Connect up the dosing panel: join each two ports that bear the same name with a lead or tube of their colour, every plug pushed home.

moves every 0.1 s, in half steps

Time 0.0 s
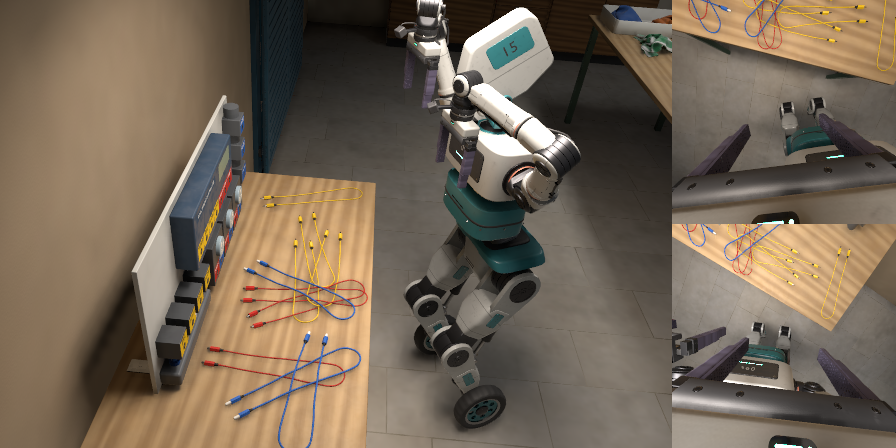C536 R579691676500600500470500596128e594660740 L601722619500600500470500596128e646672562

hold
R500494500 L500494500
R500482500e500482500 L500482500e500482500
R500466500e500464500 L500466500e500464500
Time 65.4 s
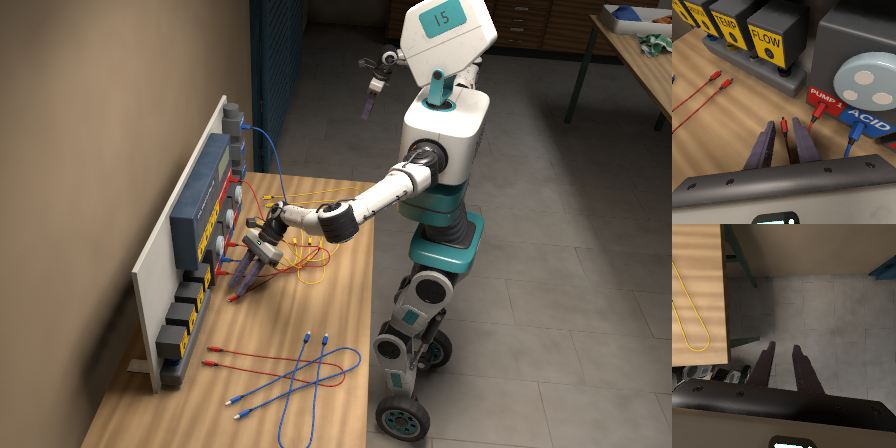C536 R553771799476597506526500597032e644712795 L452808583449576460438500578032e522721554

L495528496
L498518499
L499508502
hold
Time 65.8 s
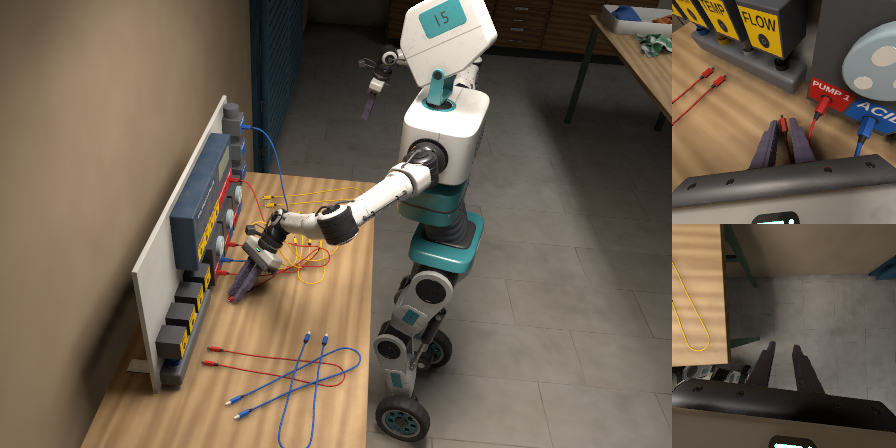C536 R553771799476597506526500597032e644712795 L451813582448576462441500580022e522723555

hold
L500500500500500500478
hold
hold
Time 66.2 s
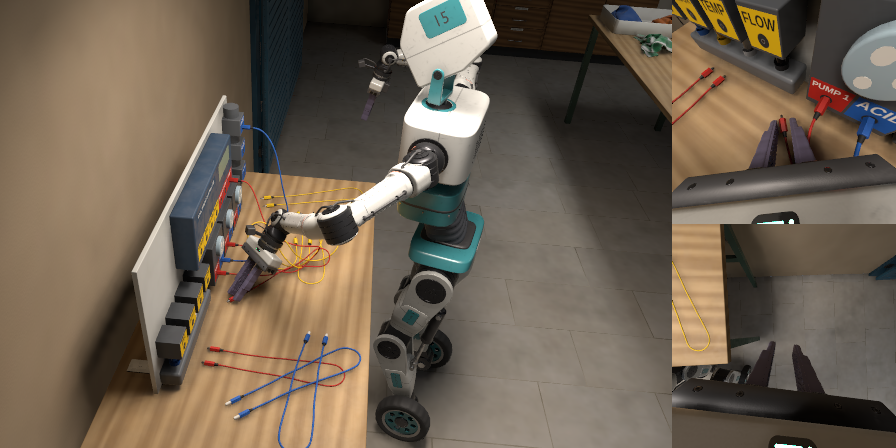C536 R553771799476597506526500597032e644712795 L451813582448576462441500580021e522723555

hold
hold
hold
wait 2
L501490503
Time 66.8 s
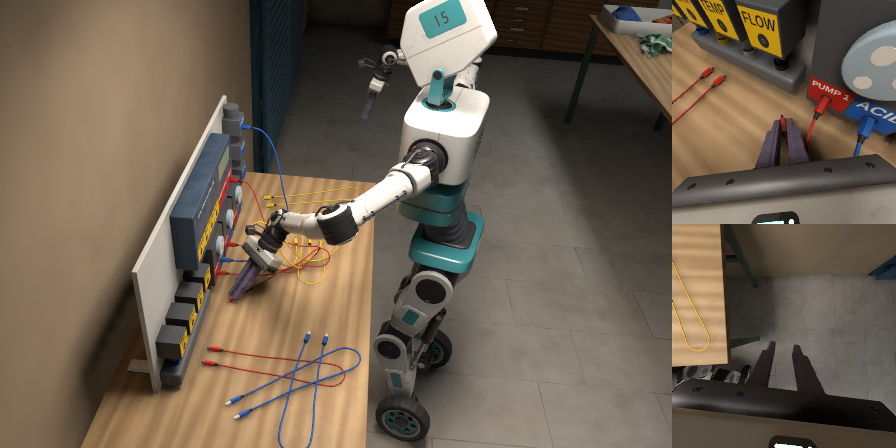C536 R553771799476597506526500597032e644712795 L451813582448576462441500580012e522723555

L503476505500502500500
L507458511500504500500
L511440518500506500500
L512422534500514500500e514474484
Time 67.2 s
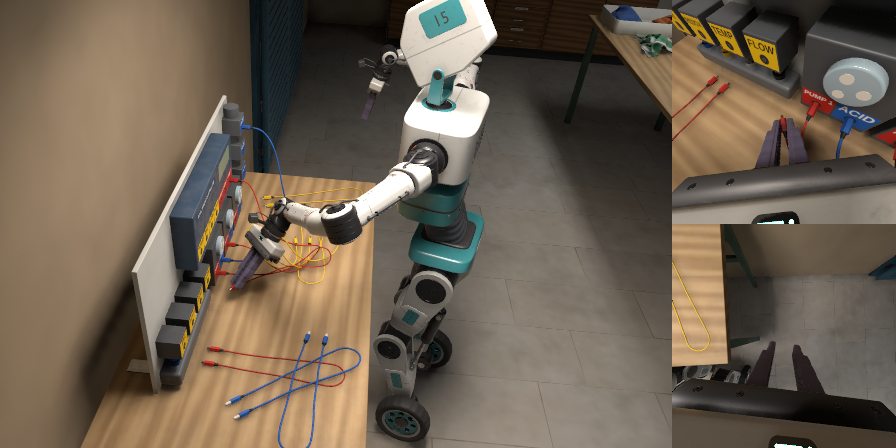C536 R553771799476597506526500597032e644712795 L453802586446576464444500583012e524720552

L513410549500522500500e514468484
L515404562500528500500
L515404570500534500500
L515404577498536499500
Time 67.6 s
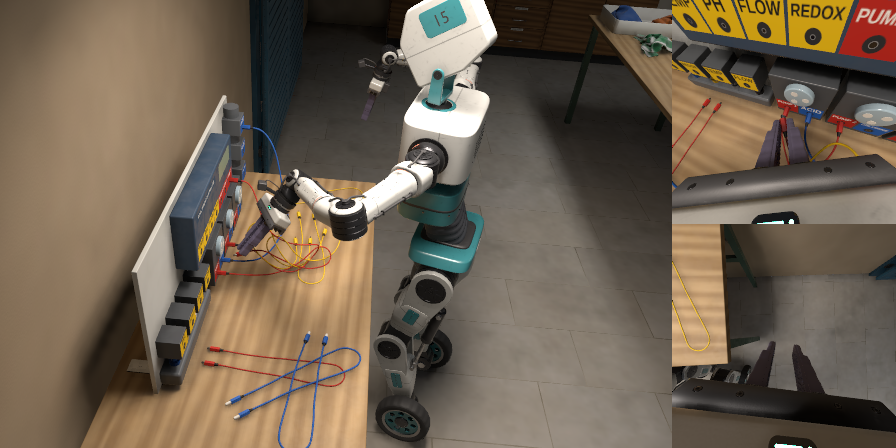C536 R553771799476597506526500597032e644712795 L456781600439576478465500594012e528714549

L517406582497536501500
L518410586500536500500
L519416589500536500500
L515424589500534500500e478472522
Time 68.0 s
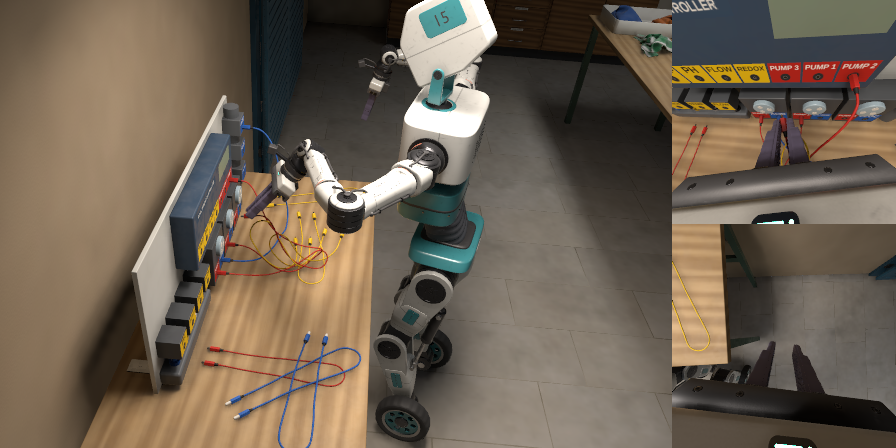C536 R553771799476597506526500597032e643712795 L460761619435576495492500600012e526710550

L504436582500530500500e474472527
L485454565500522500500e477478524
L467474544502514501500
L458486524502508501500
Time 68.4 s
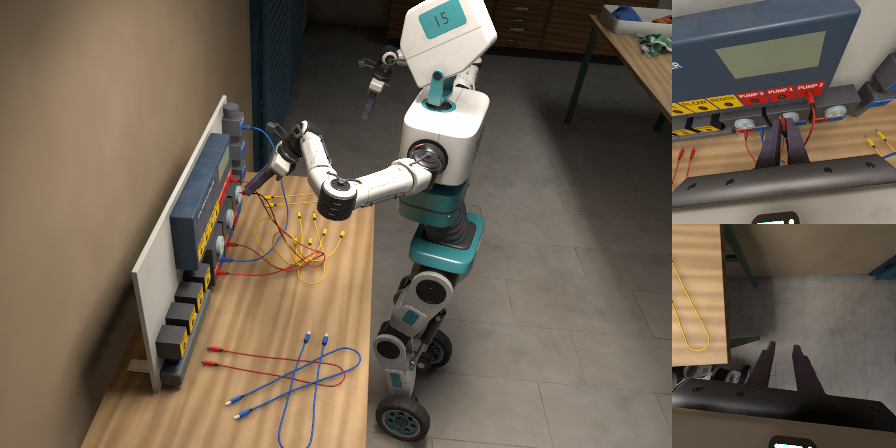C536 R553771799476597506526500597032e643713795 L455752632435576505507500600012e520705556

L459494510
L474500502
L487500500
hold
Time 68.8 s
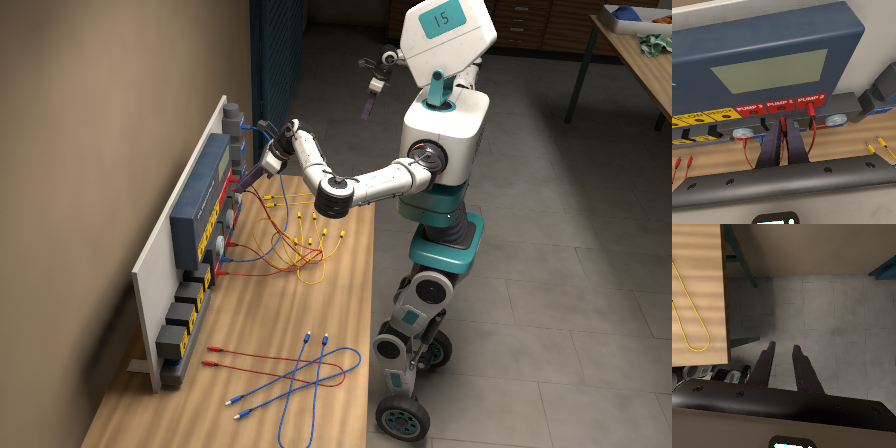C536 R553771799476597506526500597032e643713795 L450752633435576505508500600012e519705558

hold
L500502500
hold
hold
hold
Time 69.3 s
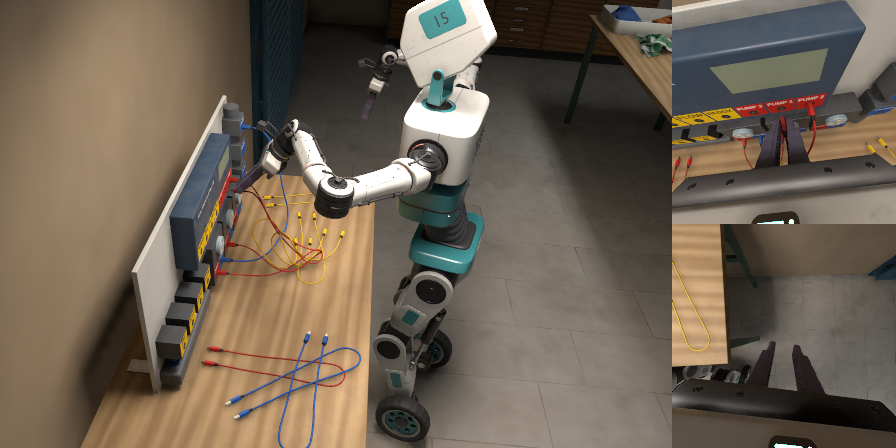C536 R553771799476597506526500597032e643713795 L450752633435576505508500600012e519705558

L492500499
L484502499
L481502500
L483500501
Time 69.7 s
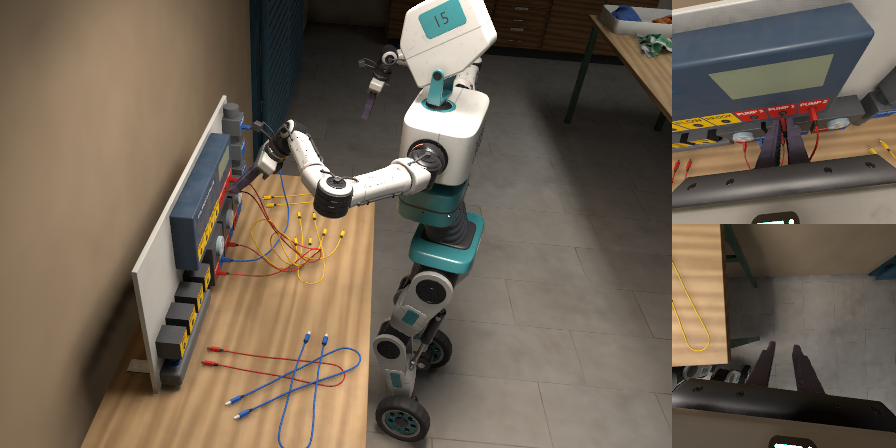C536 R553771799476597506526500597032e643713795 L447752632435576505508500600012e518705559

L485498501
L485498501
L487498500
L490498499
hold
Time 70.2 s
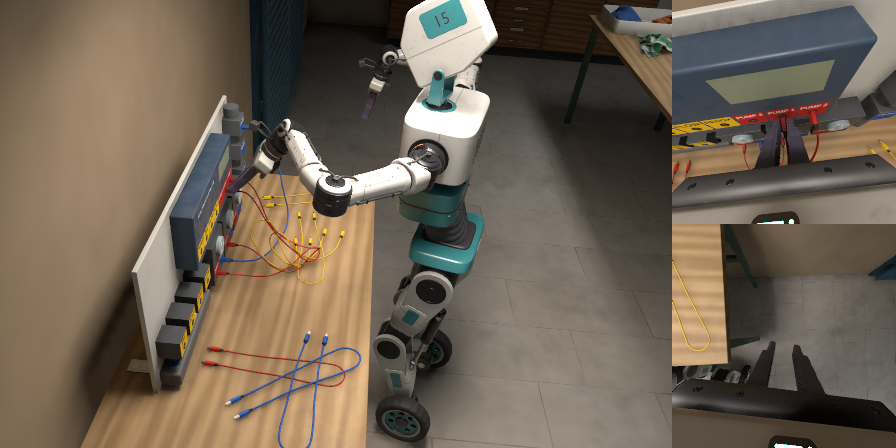C536 R553771799476597506526500597032e643713795 L446752633436577505508500600012e517705560

hold
L486498497
L482496498500498506500
L475496498501498509500
L470494496501498509500
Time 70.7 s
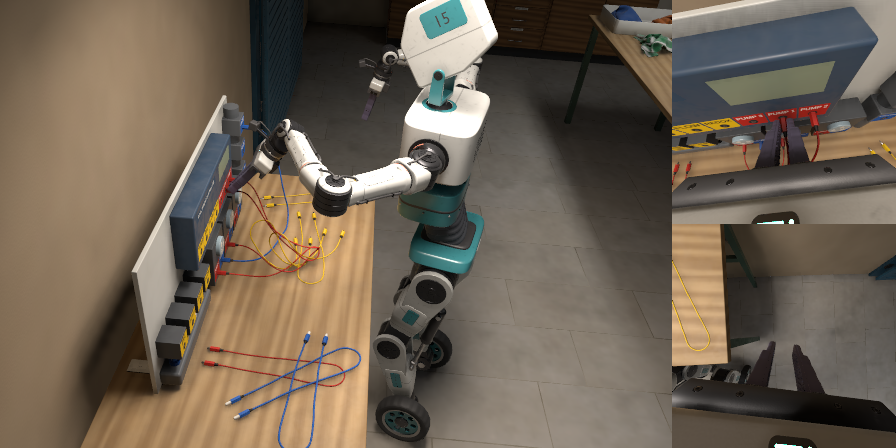C536 R553771799476597506526500597032e644713795 L445752633435576505508500600012e517706560

L474494496501498509500
L476494496501498511500
L482496498501498509500
L488498498501498504500
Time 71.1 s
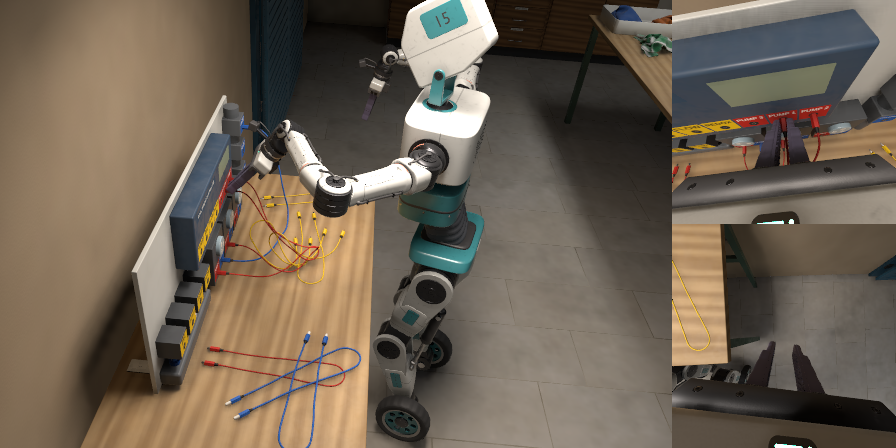C536 R553771799476597506526500597032e644713795 L444752633435575505508500600012e517706560

L494498500500500500500
L498500499
L500500500500500500500
hold
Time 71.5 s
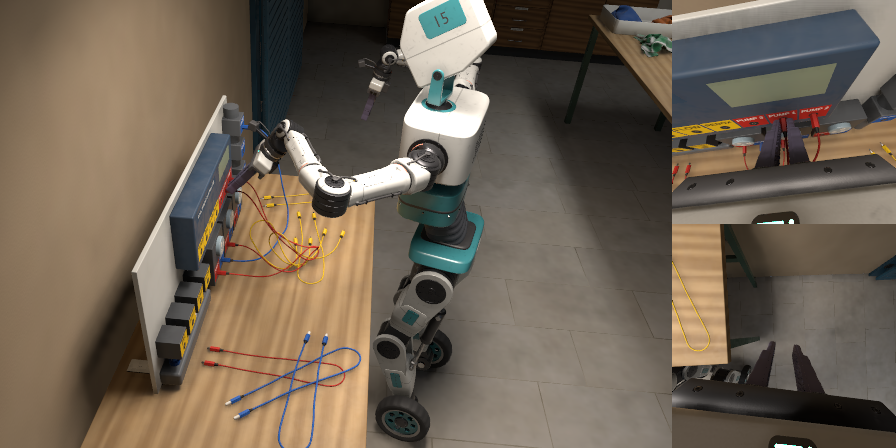C536 R553771799476597506526500597032e643713795 L444752633435576505508500600012e517706560

hold
L500498500500500500520
L501498503
hold
L506496502
L517490499
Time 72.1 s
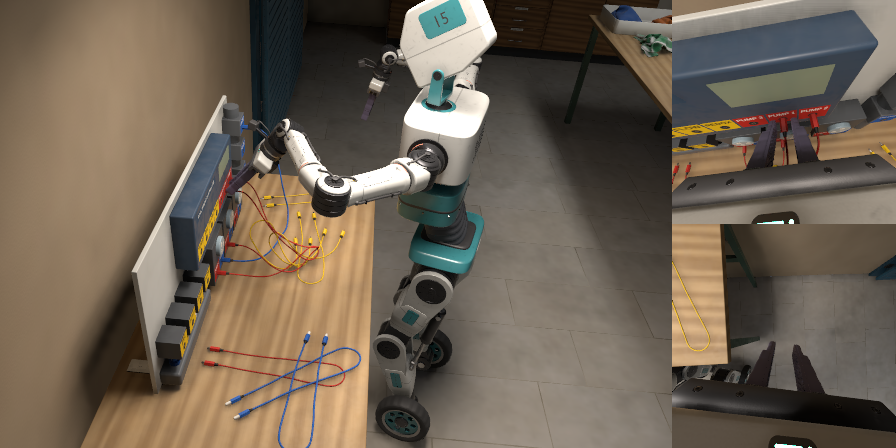C536 R553771799476597506526500597032e643713795 L444752633435576505508500600027e517705560

L531484496
L550478496500502500500
L566476497499504497500e516488482
L575490502497512489500e520486479
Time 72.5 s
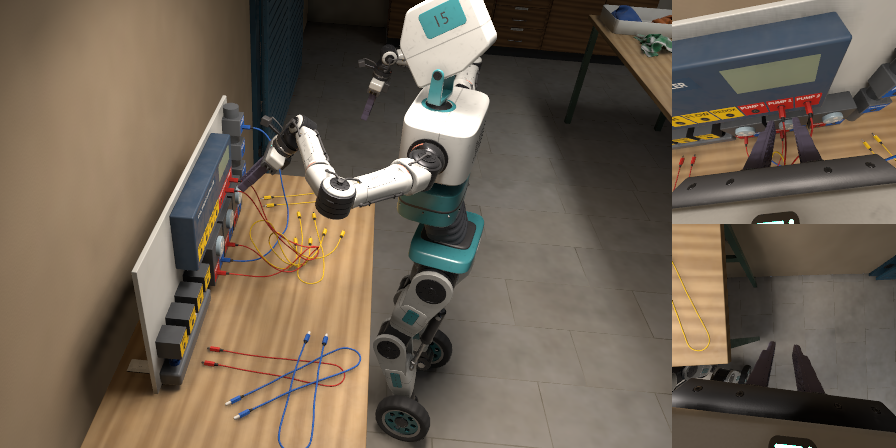C536 R553771799476597506526500597032e643712795 L455747632436576506510500600032e520704557

L577510509496522480500
L579536516493532470500
L582554519490542465500
L581564516489548469500
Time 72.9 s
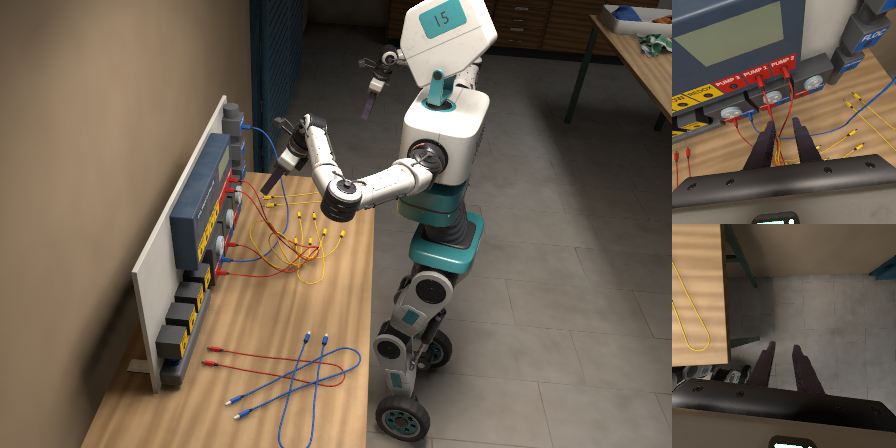C536 R553771799476597506526500597032e643712795 L473754636455588515533501594032e523704553

L577568511489552475500
L575574504491558484500
L573578497494562494500
L572580492499562497500
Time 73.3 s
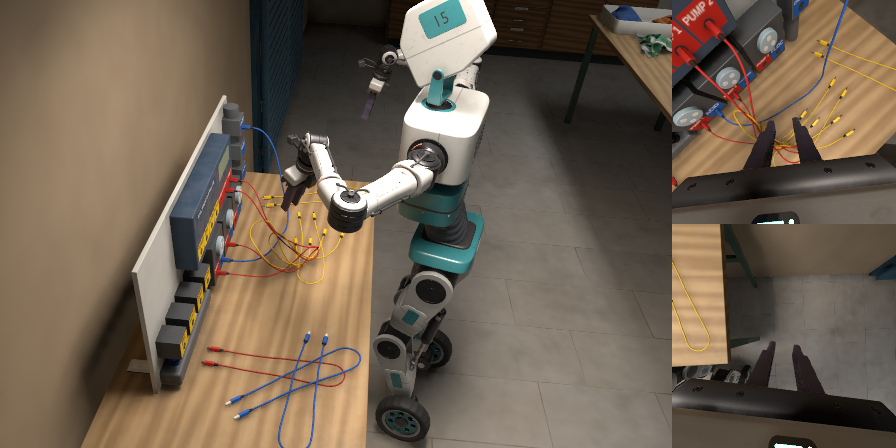C536 R553771799476597506526500597032e643712795 L490770637474594524570501572032e528710548

L570580492501562498500
L570578494502564501500
L571574501504562501500
L577564521511558504500
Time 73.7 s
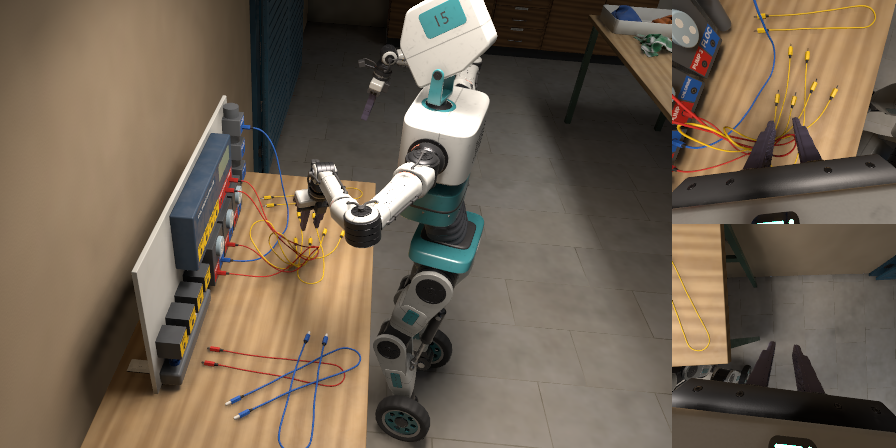C536 R553771799476597506526500597032e644712795 L506788636489593535595500531032e537714542

L578554543522552505500
L580542564531546502500
L578532576536540499500e484512509
L562528573532530500500e470514522
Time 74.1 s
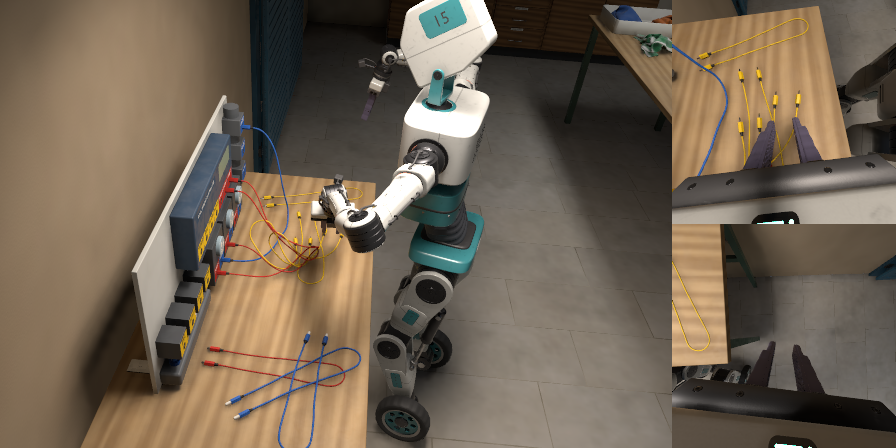C536 R553771799476597506526500597032e644712795 L523798649503583555600500496032e536717542

L543528561523520499500e464518526
L525526546
L510522533504502499500
L504516520
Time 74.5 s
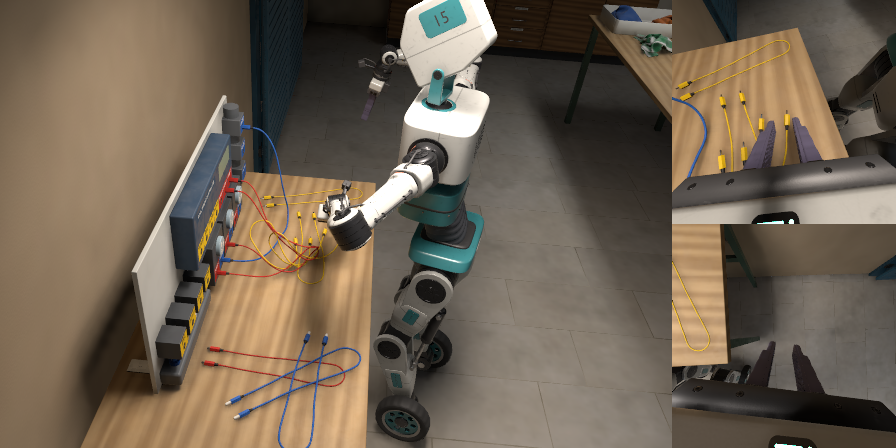C536 R553771799476597506526500597032e644712795 L530803660508577564599501486032e529722548

L503510511
L500506506
hold
L498500499
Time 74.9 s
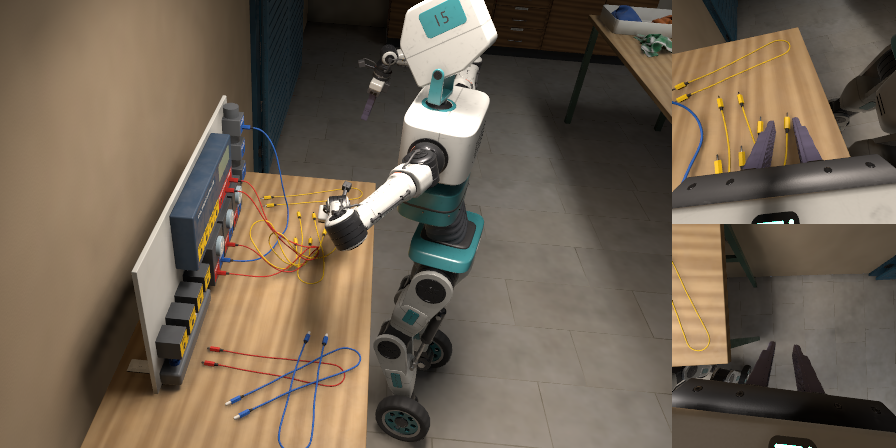C536 R553771799476597506526500597032e644712795 L530805662508576564599501486032e527723550

hold
L500502500500502500500
L504510508500508500500
L508520513500514500500
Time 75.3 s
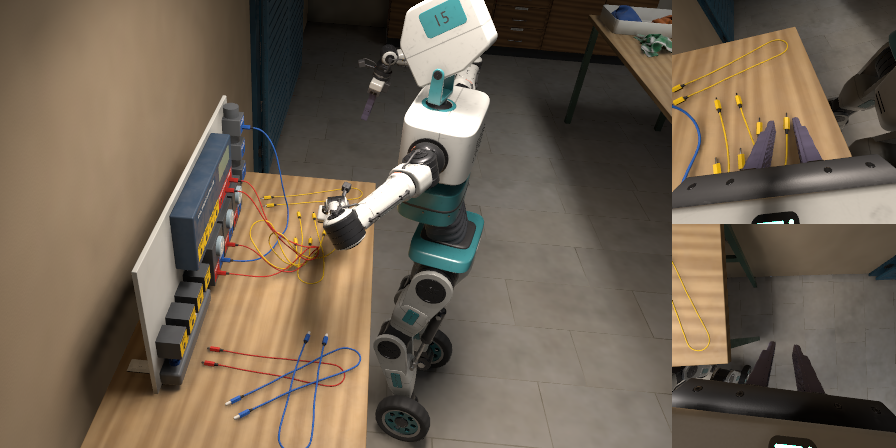C536 R553771799476597506526500597032e644712795 L530806663511576564598501482032e526723551

L509530516500518500500
L509534516500518500500
L505528510
L501518503500504500500
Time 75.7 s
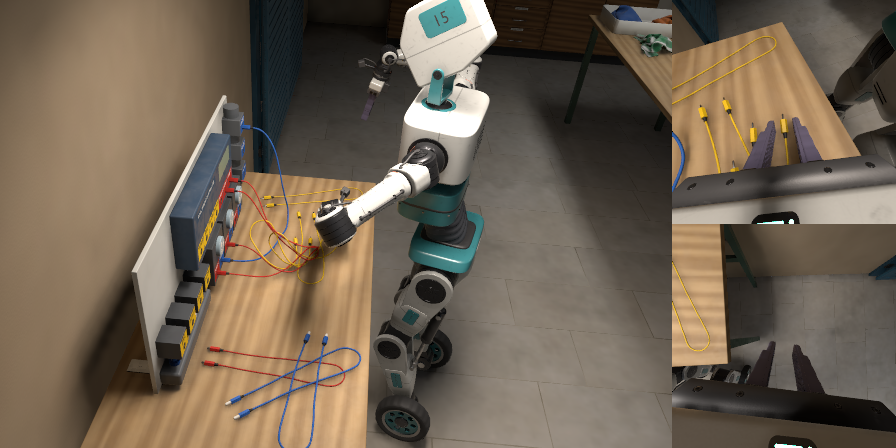C536 R553771799476597506526500597032e644712795 L532813665517576562596500473032e521726557

L501510498
hold
hold
L500498500500498500468
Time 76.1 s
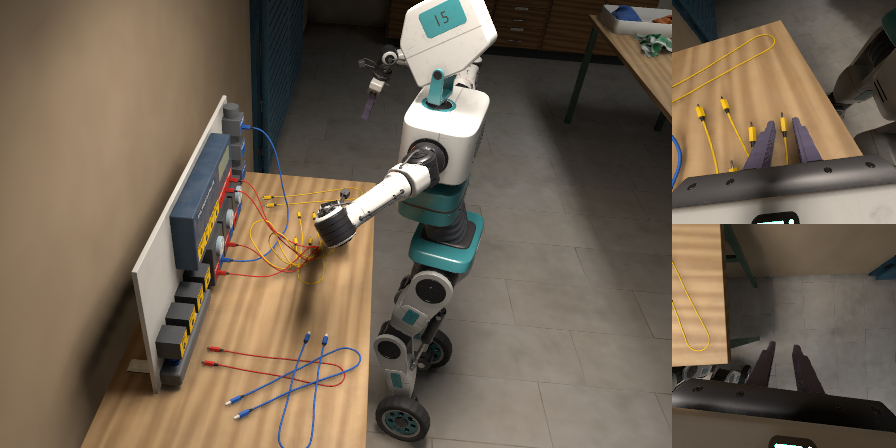C536 R553771799476597506526500597032e644712795 L532814665518576562596501472032e521727557

hold
hold
hold
hold
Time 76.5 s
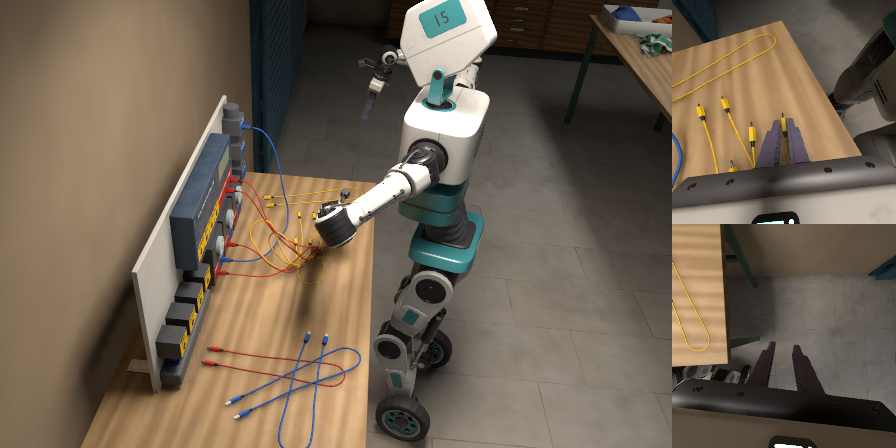C536 R553771799476597506526500597032e644712795 L532814665517576562596500473012e521727557

hold
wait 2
L499490497
L498478493
L492462485500496500500
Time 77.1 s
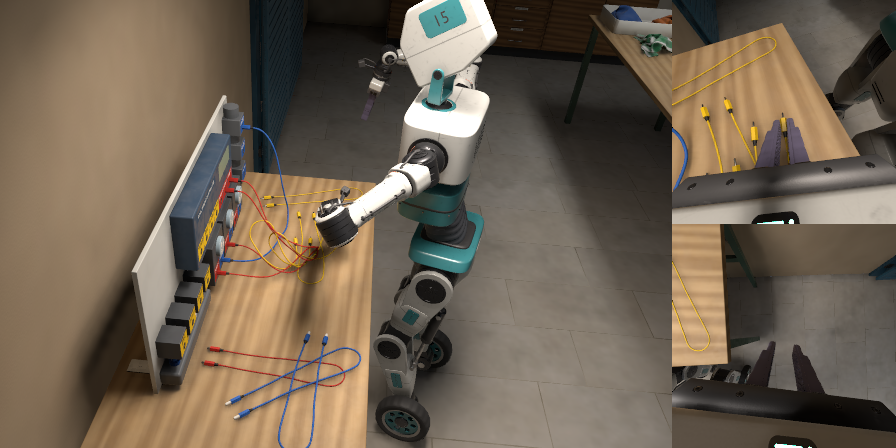C536 R553771799476597506526500597032e644712795 L532810664517576562596501473012e522725556

L483448475500490500500
L463442460500476500500
L444440446500462500500
L428442430500452500500
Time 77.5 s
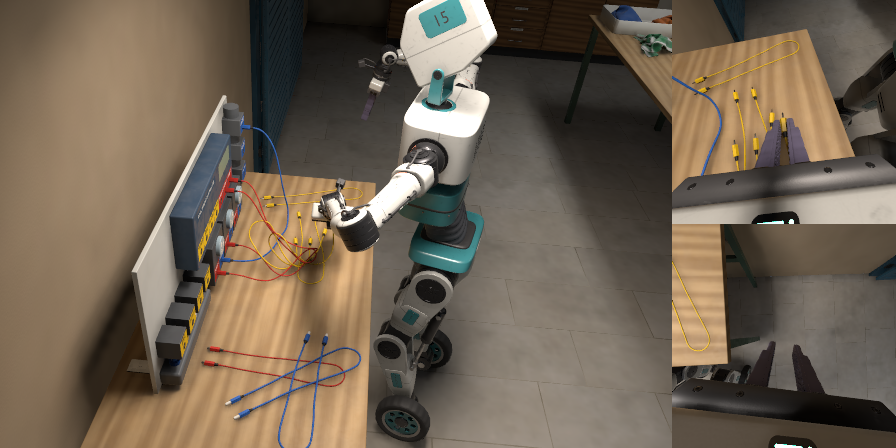C536 R553771799476597506526500597032e644712795 L522797654502576564600501495012e534719544

L416442422500446500500
L413444418500444500500
L414446417500444500500
L413452414500450500500e573492476
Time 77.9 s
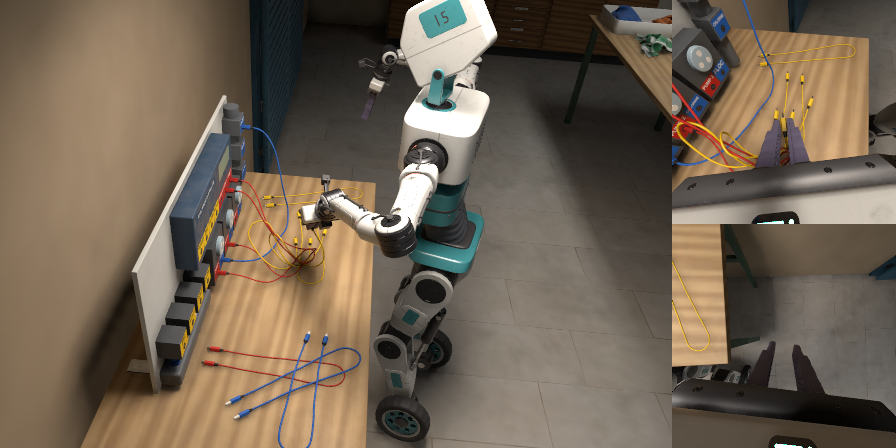C536 R553771799476597506526500597032e644712795 L503785635476576560593501537012e555713533

L413456414500456500500e558500484
L415458415500456500500e546502490
L418454416500454500500e537504496
L422446419500446500500e525504496
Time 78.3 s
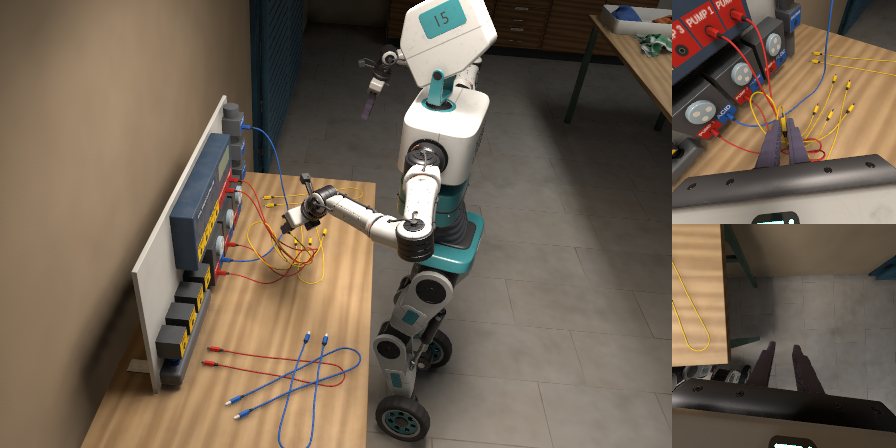C536 R553771799476597506526500597032e643712795 L485774616457576548574500567012e566714531

L425440420499440502500e511502497
L427438421499438502500e496502501
L429436422500436500500e478504503
L429438428500440500500
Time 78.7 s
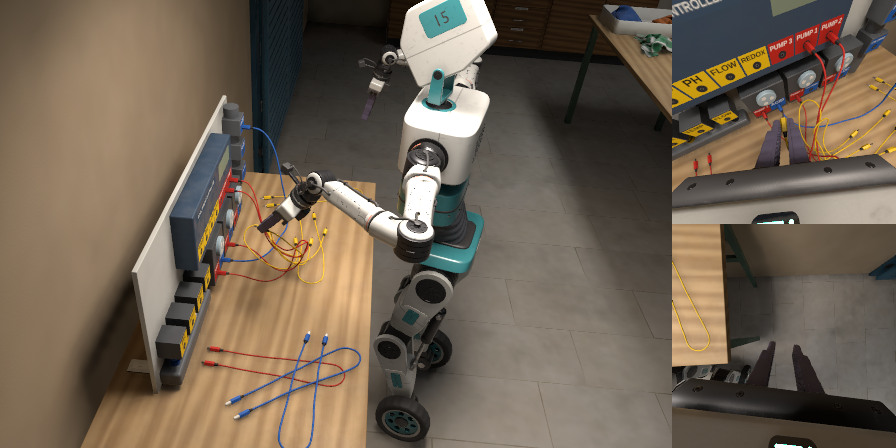C536 R553771799476597506526500597032e644712795 L469760598440576523535500594012e565714531

L429444434500446500500
L428458451500458500500
L430474470499472502500
L441488489499486502500
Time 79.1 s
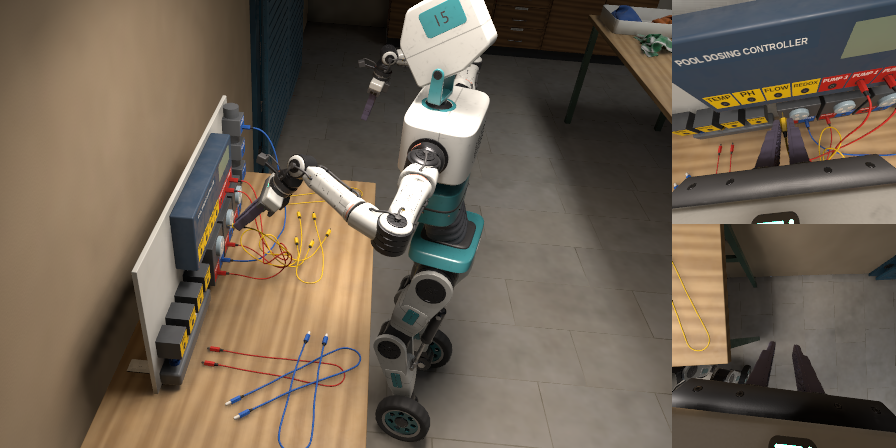C536 R553771799476597506526500597032e644712795 L455753589436576507510500600012e553713534

L454496499
L472500501
L489500503
L497500501
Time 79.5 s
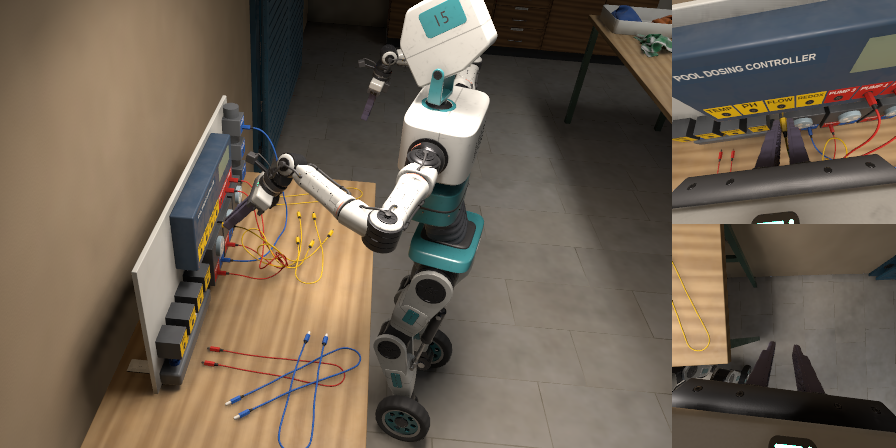C536 R553771799476597506526500597032e644712795 L448752589435576505508500600012e547712536

hold
L500500500
hold
hold
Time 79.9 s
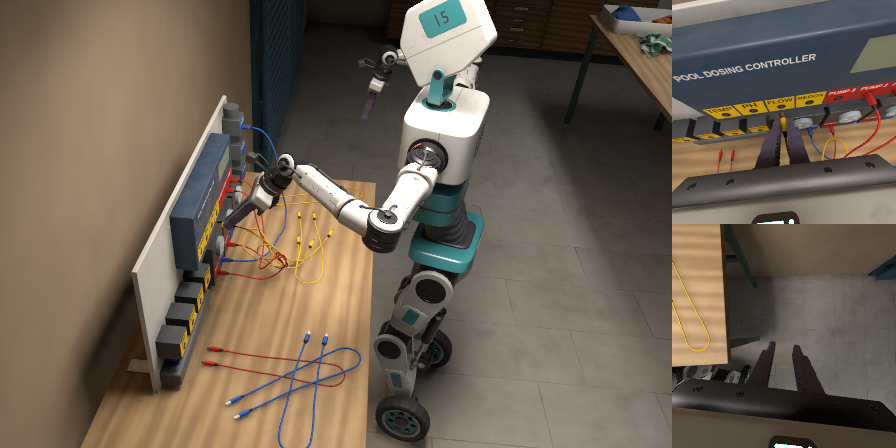C536 R553771799476597506526500597032e644712795 L448752589435576505508500600012e547712536

L498500499
L492502499
L485502499
L483502501
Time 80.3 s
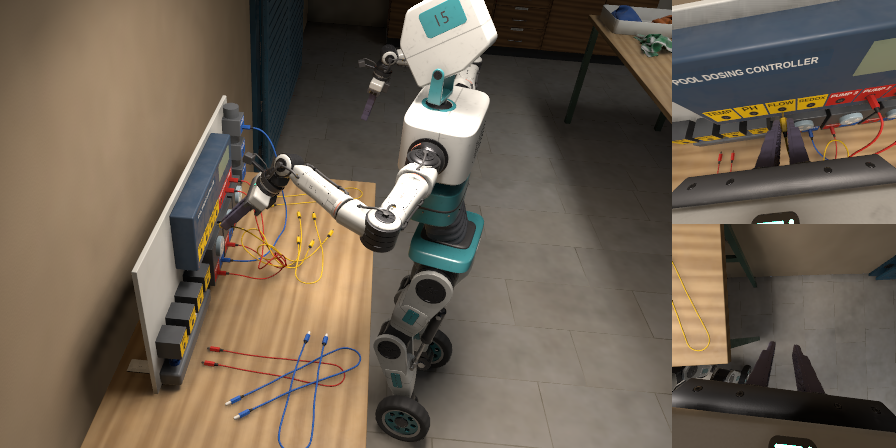C536 R553771799476597506526500597032e644712795 L446753589435576505508500600012e546712537

L483500501
L485500501
L485500501
hold
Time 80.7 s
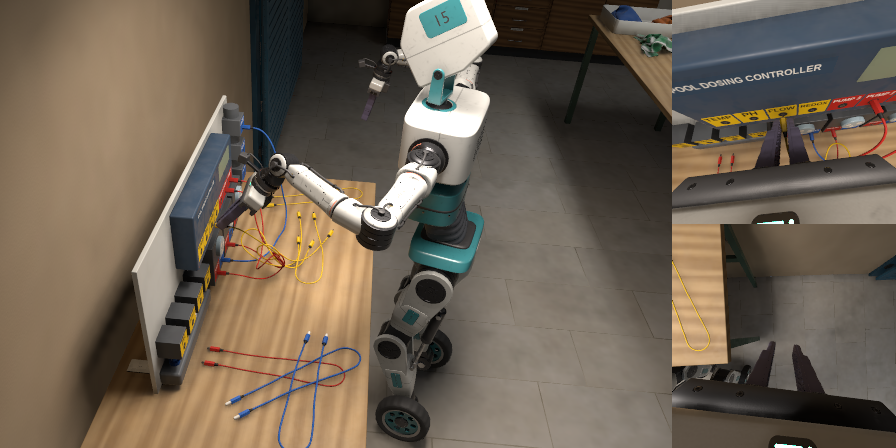C536 R553771799476597506526500597032e643712795 L443753589436577505508500600012e544712538

hold
hold
L485498501501500504500
L478498503
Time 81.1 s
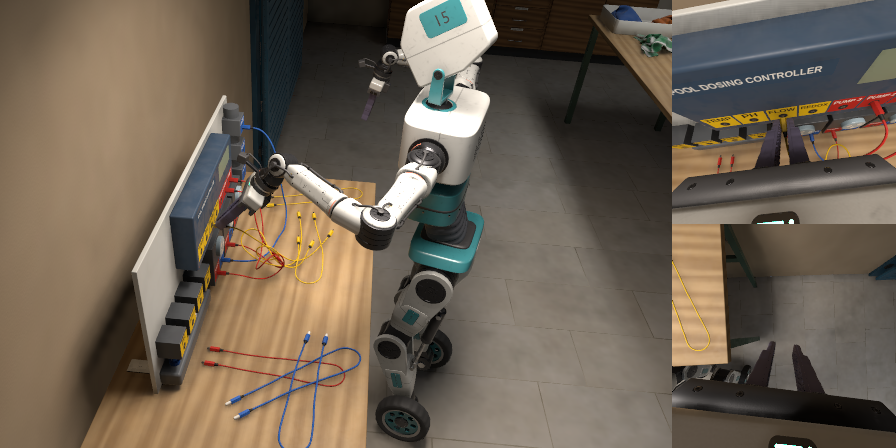C536 R553771799476597506526500597032e644712795 L442753589436576505508500600012e543712538

L474496502500500506500
L472494503501500511500
L472494503
L478494503501500511500
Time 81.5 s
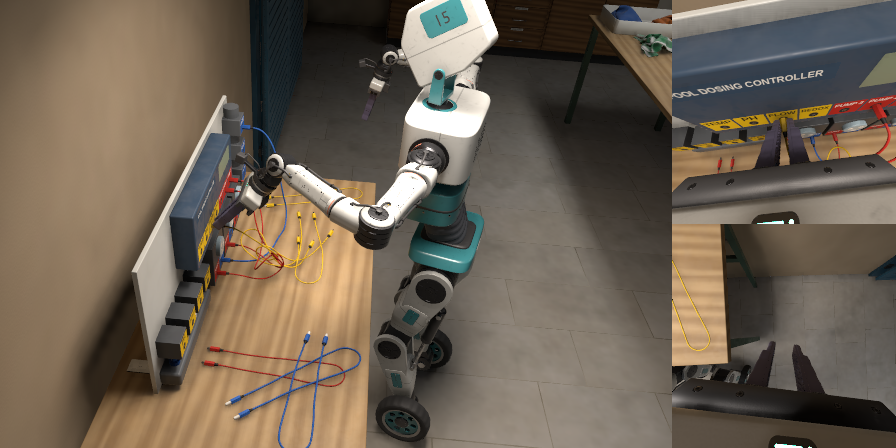C536 R553771799476597506526500597032e643712795 L441753589435576505508500600012e542712539

L485496501502500507500
L489496501501502503500
L496498501500500500500
L499498502500500500500
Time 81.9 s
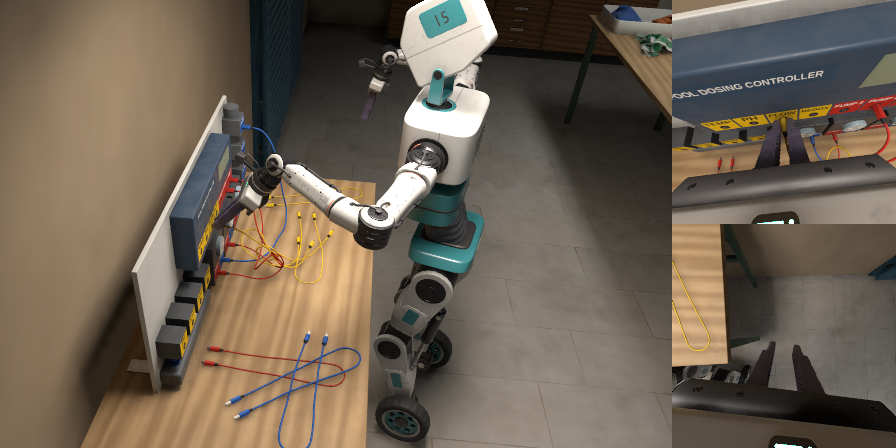C536 R553771799476597506526500597032e644712795 L441753589435576505508500600012e542712539

L499500502500500500500
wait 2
L499498502500500500520
hold
L501496503
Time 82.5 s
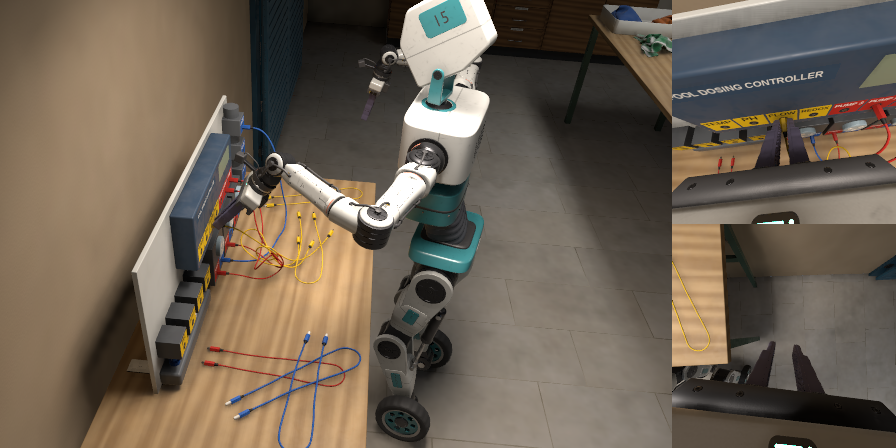C536 R553771799476597506526500597032e644712795 L441753589436576504507500600014e542712539

L504496501
L515494499
L531486496
L550478496500502500500
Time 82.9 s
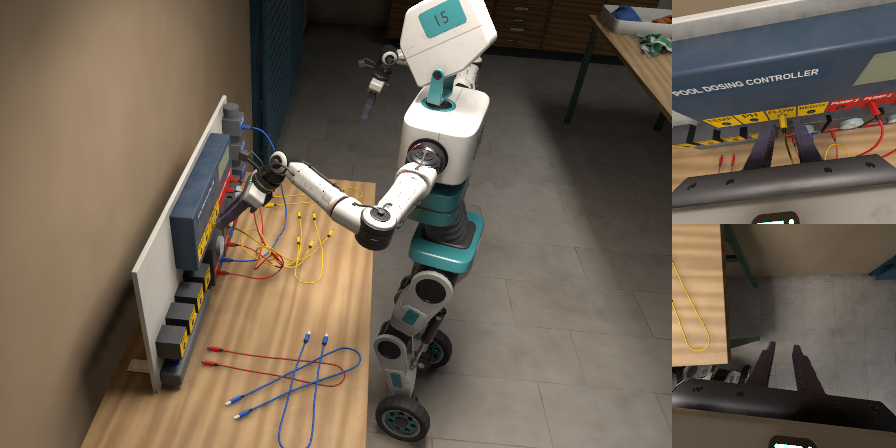C536 R552771799476597506526500597032e644712795 L445751589435576505507500600032e544712538

L565474502500506500500
L572484518500516500500
L574498537500528500500
L572518562500542500500e545510485
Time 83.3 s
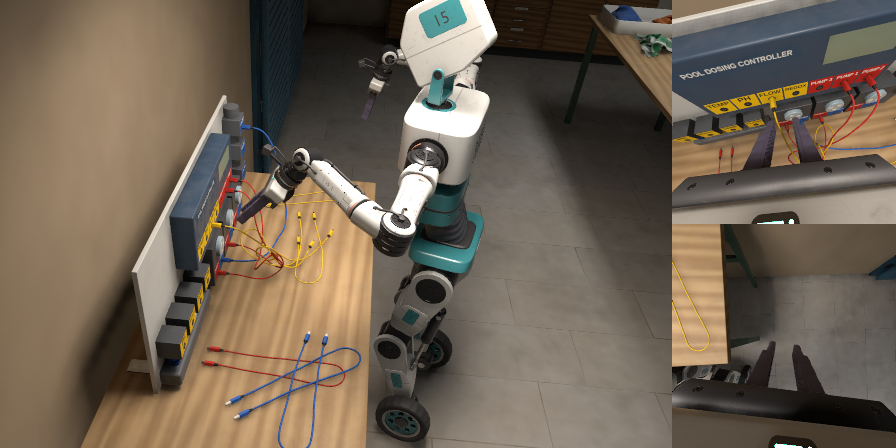C536 R553771799476597506526500597032e644712795 L460747593436576512520501598032e555713533

Re500502500 L572534581501554498500e537512489
L574546588499562497500e532512494
L572552587500564500500
L572558587501564498500
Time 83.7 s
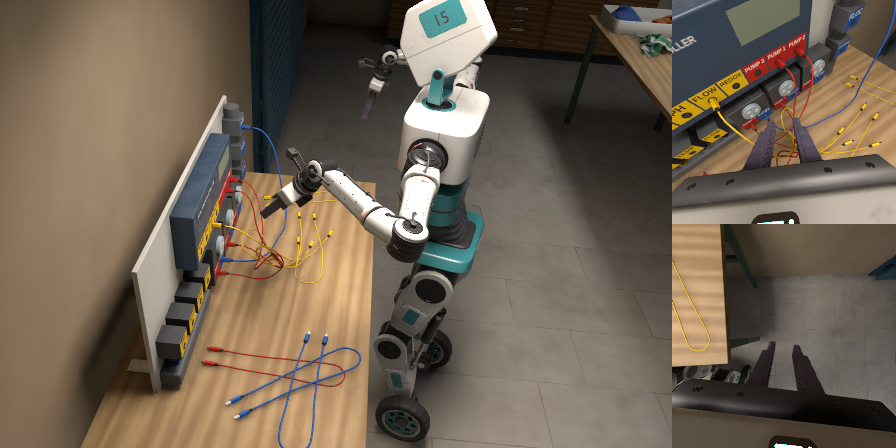C536 R553771799476597506526500597032e643712795 L476756612447576538560501580032e562715532

L573562585501564498500
L572564581500564500500
L573564579500564500500
L572564576500562500500
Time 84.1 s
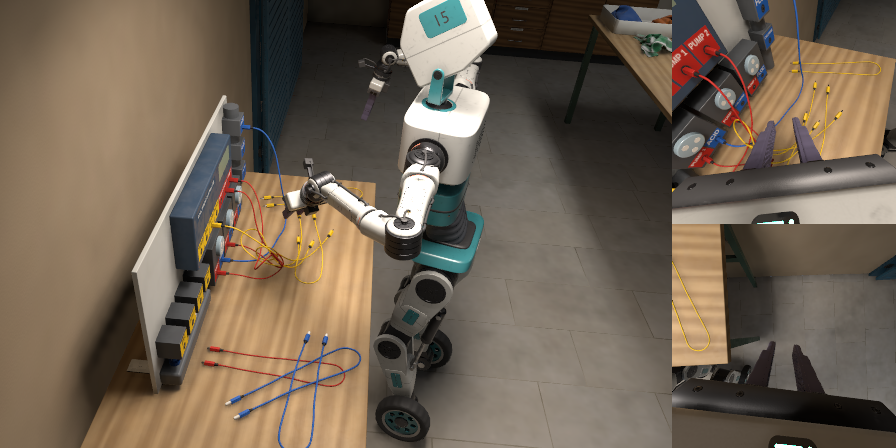C536 R553771799476597506526500597032e644712795 L490769628468576557588501548032e558714533

L570566574500562500500
L569572571498564499500
L568574567498564499500
L566574562500560500500
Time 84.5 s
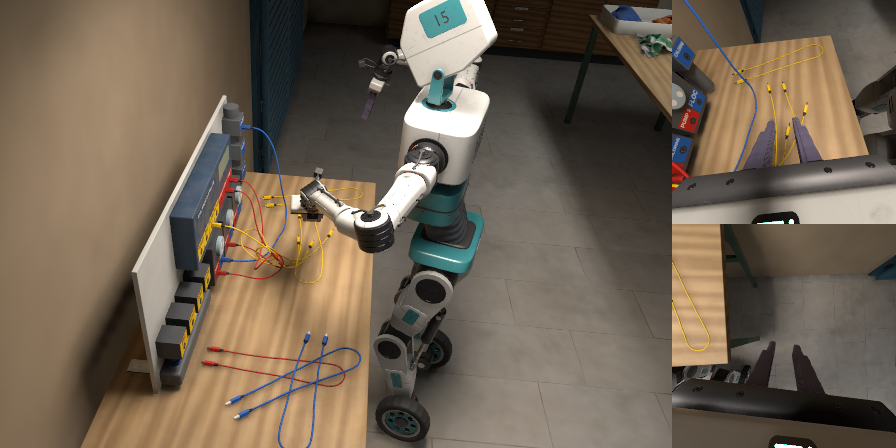C536 R553771799476597506526500597032e644712795 L507786647503577564600500495032e540715540

L561572558500556500500e413518560
L549562550500544500500e425518559
L534550543499528502500e445520551
L525538534499514502500e465518537
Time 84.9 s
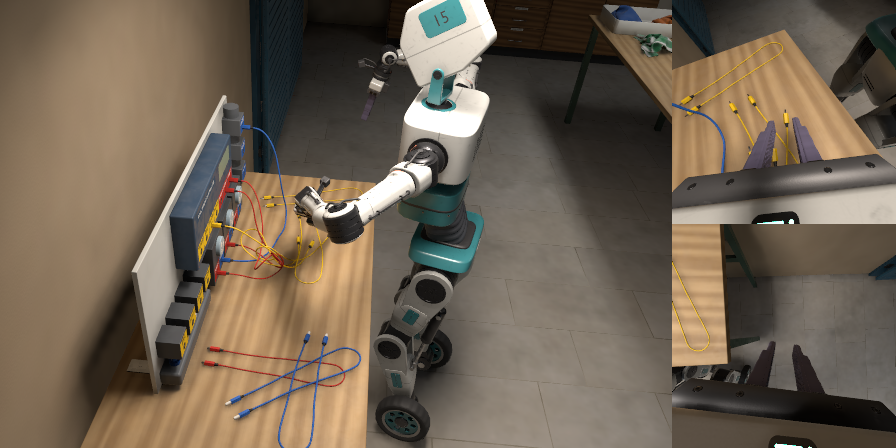C536 R552771799476597506526500597032e643712795 L518799657523577560593500464032e524720552

L515526526e477510526
L507516517500500500500
L505510510
L503506505
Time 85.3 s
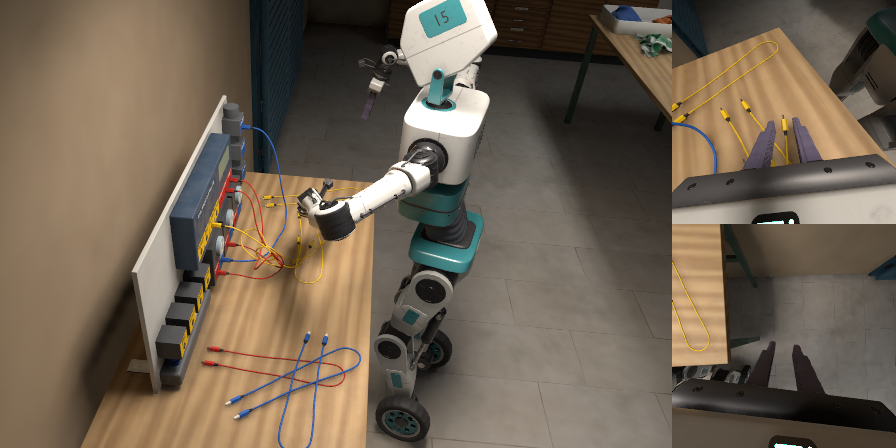C536 R553771799476597506526500597032e644712795 L521805663525577559592500460032e520721557

hold
hold
L501510503
L504522508
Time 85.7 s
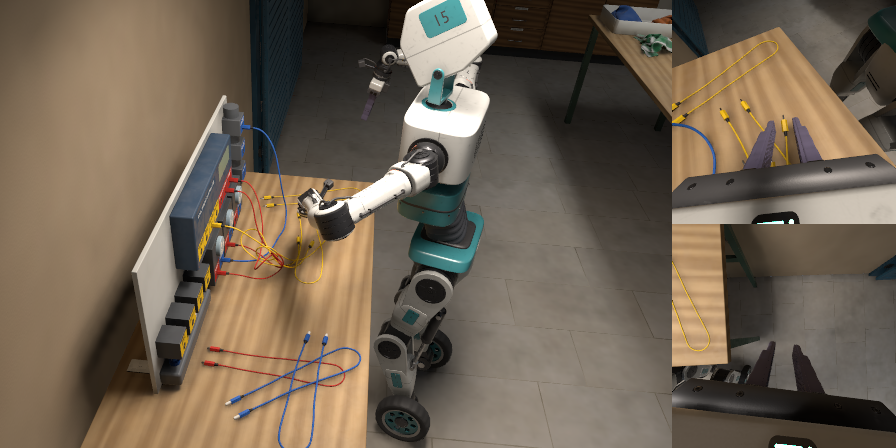C536 R553771799476597506526500597032e644712795 L521806663525577559592500461032e520722557

L505532510500498500500
L503534509
L500526506
L500518500500498500500
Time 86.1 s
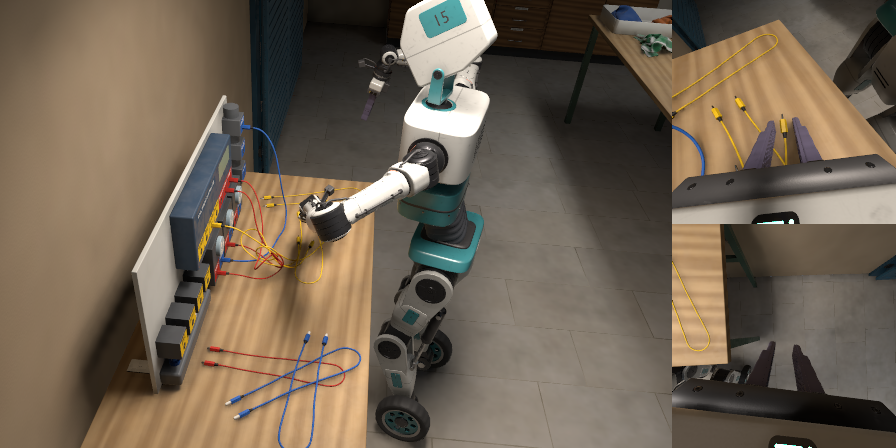C536 R553771799476597506526500597032e644712795 L522812665525577559592500461032e518725560

L500508500
L500502500
hold
L500500500500500500468
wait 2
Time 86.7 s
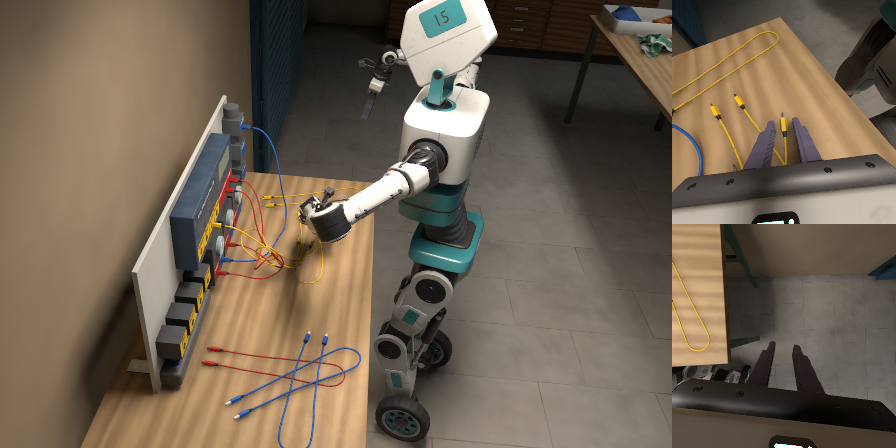C536 R553771799476597506526500597032e644712795 L522813665524577559593500462032e518726560

hold
hold
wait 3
L501494498
L499484496
